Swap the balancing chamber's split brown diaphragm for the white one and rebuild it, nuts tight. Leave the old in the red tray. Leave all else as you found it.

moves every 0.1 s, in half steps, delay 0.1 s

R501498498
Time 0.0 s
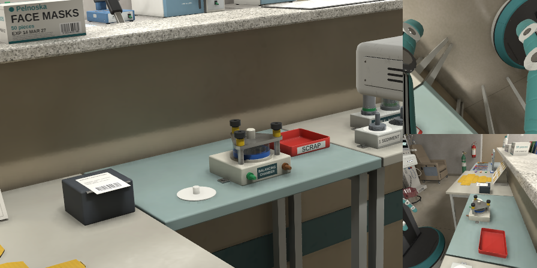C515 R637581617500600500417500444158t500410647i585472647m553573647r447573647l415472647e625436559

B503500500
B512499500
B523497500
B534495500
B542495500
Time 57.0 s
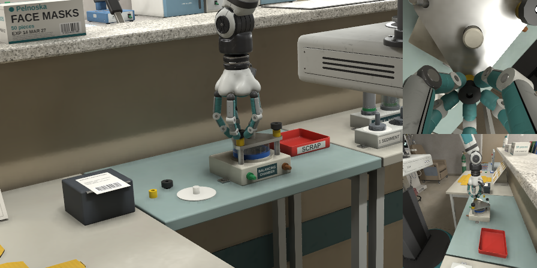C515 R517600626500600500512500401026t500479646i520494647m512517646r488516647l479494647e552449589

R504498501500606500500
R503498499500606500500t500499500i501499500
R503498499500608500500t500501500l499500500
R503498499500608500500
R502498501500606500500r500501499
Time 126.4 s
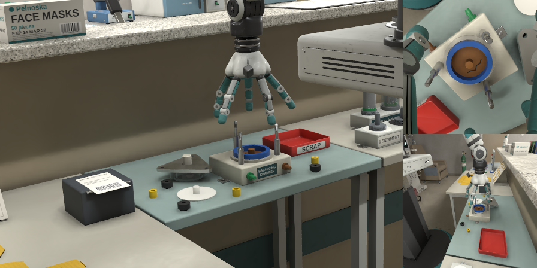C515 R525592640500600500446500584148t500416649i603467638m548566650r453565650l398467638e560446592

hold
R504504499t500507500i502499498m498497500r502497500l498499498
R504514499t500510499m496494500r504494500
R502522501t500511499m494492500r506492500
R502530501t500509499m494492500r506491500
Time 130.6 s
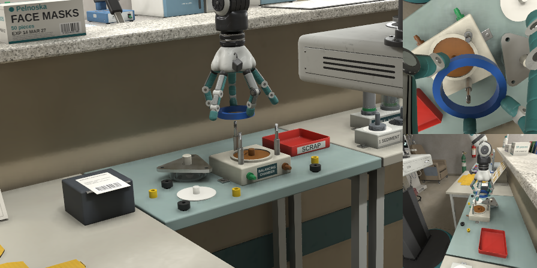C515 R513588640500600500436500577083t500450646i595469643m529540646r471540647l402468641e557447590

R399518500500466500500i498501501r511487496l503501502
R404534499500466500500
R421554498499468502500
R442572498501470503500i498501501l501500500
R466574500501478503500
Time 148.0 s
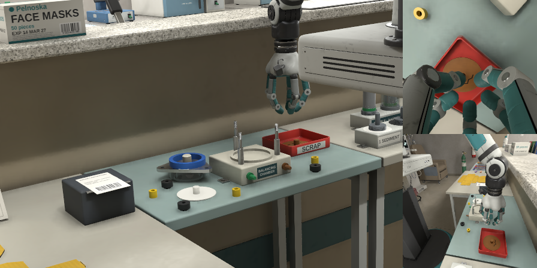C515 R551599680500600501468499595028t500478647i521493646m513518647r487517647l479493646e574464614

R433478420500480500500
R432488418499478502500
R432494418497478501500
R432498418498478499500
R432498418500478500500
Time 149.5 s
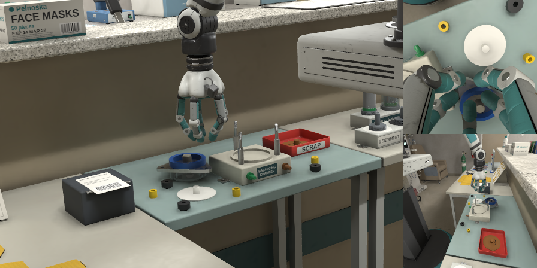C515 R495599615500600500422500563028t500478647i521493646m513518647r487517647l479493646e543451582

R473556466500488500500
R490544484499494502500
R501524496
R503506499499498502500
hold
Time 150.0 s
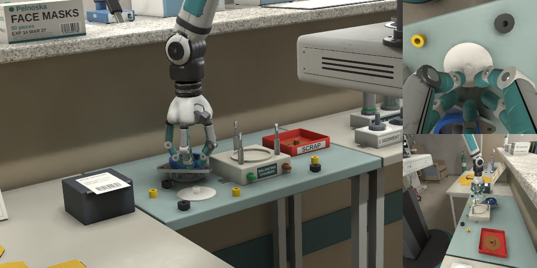C515 R490610609500600500418500557028t500478647i521493646m513518647r487517647l479493646e534460580

hold
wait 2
R504498501
R506498502
hold
hold
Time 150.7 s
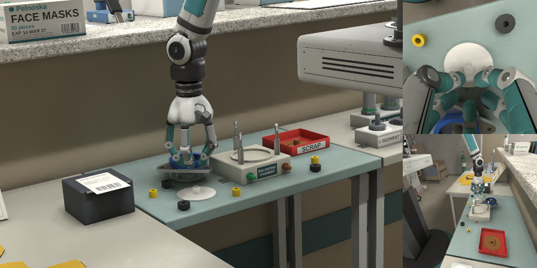C515 R490610609500600500417500556028t500478647i521493646m513518647r487517647l479493646e534460581

hold
R503516499
R504536499
R506558500
R506564502
R504554501
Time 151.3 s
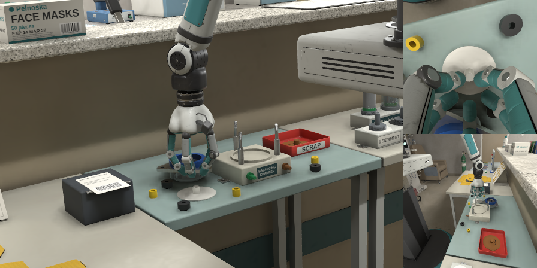C515 R490617609500600500417500556028t500478647i521493646m513518647r487517647l479493646e532465582

R502536501
R503516499
hold
R503498499
hold
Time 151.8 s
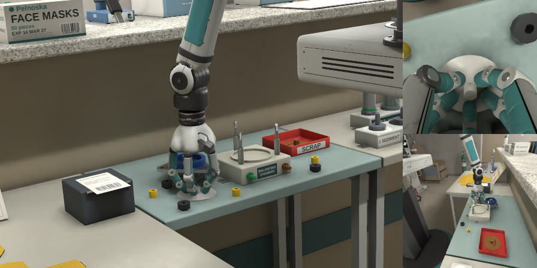C515 R491626609500600500417500556028t500478647i521493646m513518647r487517647l479493646e529472584

Rt500502500i499500500m498498500r501499500l501500500
Rt500505500i496501500m497495500r503496500l504501500
R502498501500498500500t500505500
Rt500505500i495502500m496495499r503496500l504502500
R503498499500502500500t500505500i495502500m496495499r503496500l504502500
Rt500505500i495502500m496496500r503496500l504502500
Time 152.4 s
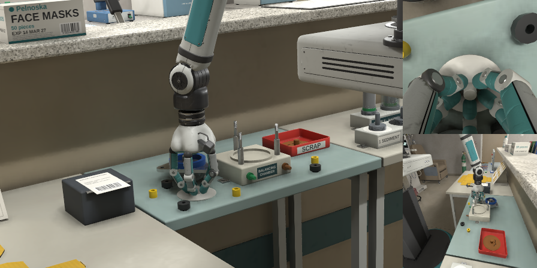C515 R490626609500600500417500556018t500483647i517494647m510514647r490514647l482494646e529472584

Rt500505500i495502500m497496500r503496500l504501500
Rt500500499i495502500m500500499r501499500l505501500
Rt500500499i499500499l505501500
Rt500505497i496501497m497495497r504495497l503501498
R502496501t500509496i491503494m493491495r507491494l507502495
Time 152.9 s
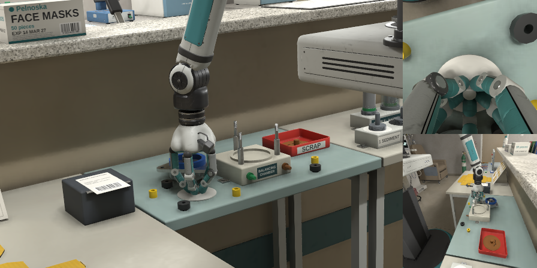C515 R491626609500600500418500557014t500485647i513496648m508512647r491512648l486495647e529472584

R502478501i489503495m493490495r507490494l507503495
R504456501500504500500i490503495
R509428505500508500500
R514406509500512500500
R524398518500516500500t500508496i490503494l508503495
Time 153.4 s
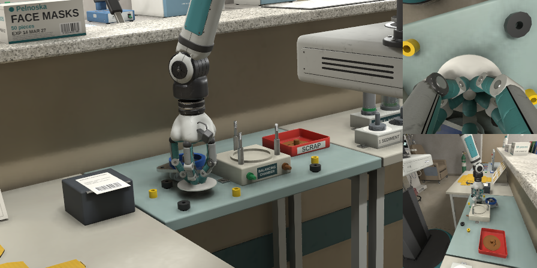C515 R491618610500600500419500559011t500486647i513496647m507511647r492511647l487496646e532465583

R535402528500518500500t500509496i489504494m493490494r508490493l510503495
R549412543500520500500t500510495i488504493m492489493r509489492l511504494
R559424552500520500500i487504492m492488492l511504493
R569444560498520499500t500510495r509488492
R578460566498520499500
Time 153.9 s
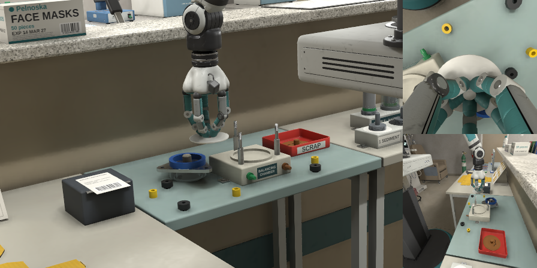C515 R501594619499600500430499572011t500487647i512496647m507511647r492511647l487496646e547447582

R583476570501520498500
R581490570501518498500
R569512560500514500500
R556530547502512501500
R533550527
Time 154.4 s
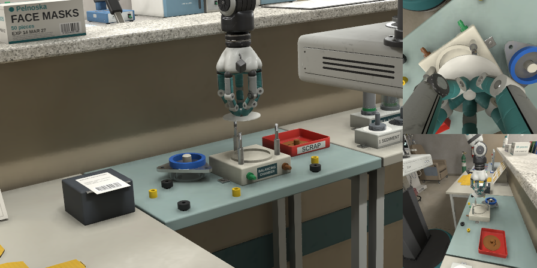C515 R521589636499600499443500582011t500487647i512496647m507511647r492511647l487496646e559445589

R513564511501504498500
R503570499
R501566498
R503556499
R502544501
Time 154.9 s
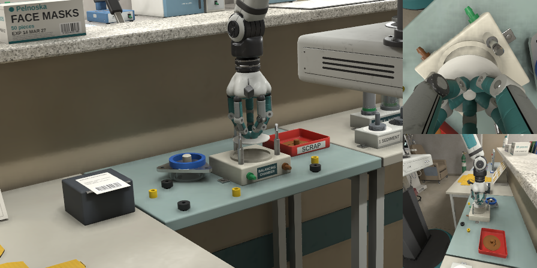C515 R525606640500600499446501584011t500487647i512496647m507511647r492511647l487496646e555455598

R503524499
hold
R503498499
hold
hold
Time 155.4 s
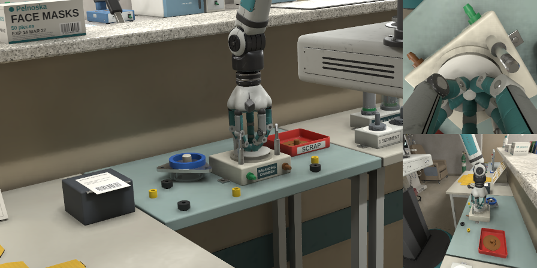C515 R525612640500600500446500584011t500487647i512496647m507511647r492511647l487496646e553460601

R500504500
R501508498
R501512498
R502510501
R502506501
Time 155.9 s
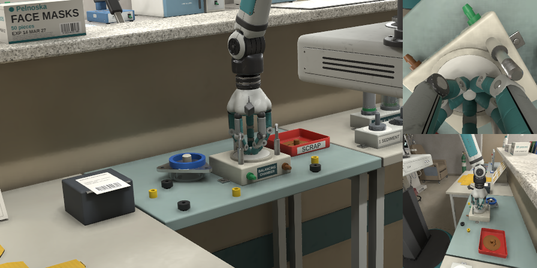C515 R525614640500600500447500584011t500487647i512496647m507511647r492511647l487496646e553461601

hold
hold
R503500499500498500500t500505498i494502497m496494497r505494496l505502497
Rt500499500i499500500m500499500r500499500l501500500
Ri501500500m500501500r500501500l499500500
Rm500501500r500501500
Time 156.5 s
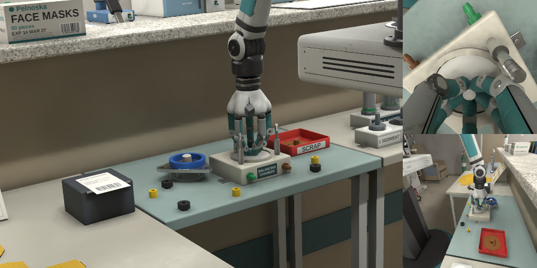C515 R524615640500600500446500584012t500486648i513496647m508511647r491511648l486495647e553462602

Rt500499499i501500499m501501499r500501499l499500499
Rr499501499
Rt500495500i505498500m503504500r497504500l495498500
Rt500492500i508497500m506507499r495507499l492497500
R503496499t500494500i507498500m504506500r496505500
R503490499i504499500m503503500r498503500l496499501
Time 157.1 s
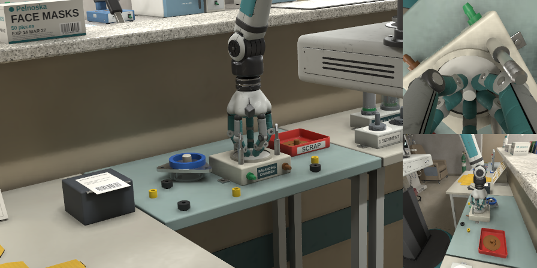C515 R525615640500600500446500584022t500481647i517495647m510515647r489515647l482494646e552462602

R503478499l500500501
R502462501
R502434501
R503414499
R496416499500498500500
